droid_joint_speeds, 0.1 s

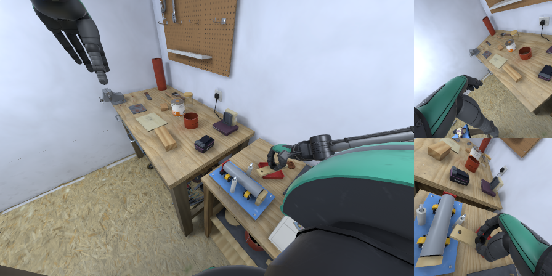R joints 35 124 -79 130 28 -17 81, 272 -488 167, 1 0 -100, 96 -28 1, 14, tips 15 31 124, 23 60 125, 6 60 125, -10 42 56, -22 41 51. L joints 101 12 -57 82 58 -110 57, 497 -7 544, 0 0 -100, -100 0 0, 96, tips 15 12 123, 21 -106 124, 4 -106 125, -13 -107 122, -28 -104 102. Torso joints 404. Base. Head -30 38. Camera 79 -43 625, 68 -39 -62, -50 -87 0

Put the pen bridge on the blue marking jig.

[-0.44, -0.18, 0.65, 0.12, 0.20, 0.07, -0.40, 1.00, 0.000, 0.000, 0.000, 0.000, 0.000, 0.000, 0.000, 0.000, 0.000, 0.000, 0.000, 0.000, 0.000, 0.000, 0.000, 0.00, 0.00, 0.00, 0.00, 0.00, 0.00, 0.00, 0.00, 0.000, 0.000, 0.000, 0.000, 0.000, 0.000, 0.000, 0.000, 0.000, 0.000, 0.000, 0.000, 0.000, 0.000, 0.000, 0.000, 0.000, 0.000, 0.00, 0.00, 0.00]
